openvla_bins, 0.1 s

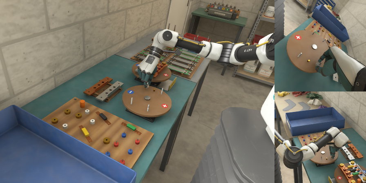R 50 -37 998, -12 82 56, -54 42 -73, 5, tips 15 32 124, 16 61 126, 7 43 67, -10 42 60, -21 41 54. Base. Camera 598, 12 -82 -56

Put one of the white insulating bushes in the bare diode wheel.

127 130 130 128 128 128 0 128 128 128 128 128 128 128 128 128 128 128 128 128 128 128 128 128 128
